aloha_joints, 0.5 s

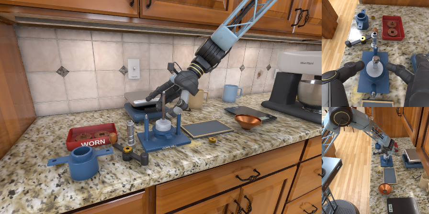R joints -3 36 31 111 43 34 -21, 566 455 1034, -15 64 -75, 97 22 -1, 55, tips 0 -40 165, 30 112 167, 0 38 167, -30 115 165. Torso joints 544. Camera 24 553 1234, 94 -15 -31, -16 -99 2
[-0.046, 0.627, 0.539, 1.934, 0.747, 0.598, -0.371, 0.36, 0.000, -0.040, 0.165, 0.030, 0.112, 0.167, 0.000, 0.038, 0.167, -0.030, 0.115, 0.165, 0.544]

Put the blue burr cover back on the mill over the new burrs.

[-0.057, 0.615, 0.532, 1.929, 0.739, 0.608, -0.352, 0.40, 0.000, -0.044, 0.169, 0.030, 0.124, 0.157, 0.000, 0.042, 0.172, -0.030, 0.124, 0.157, 0.544]
